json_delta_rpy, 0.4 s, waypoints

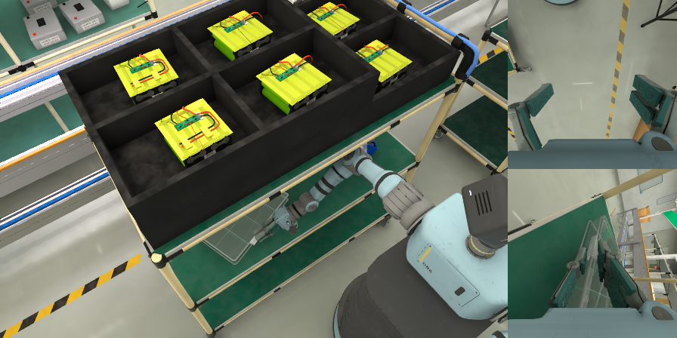R 353 -512 664, 91 -10 -40, 34 -38 86, 17. L 552 212 734, 0 0 -100, 0 100 0, 120. Camera 645 41 2032, -27 -50 -82, -84 54 -6

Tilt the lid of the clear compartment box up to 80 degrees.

{"right": {"position": {"x": 0.7, "y": -0.7, "z": -0.7}, "rotation": {"roll": 2.1, "pitch": 1.1, "yaw": 0.0}, "grip": 0.29}, "left": {"position": {"x": 0.3, "y": -0.3, "z": -0.1}}}
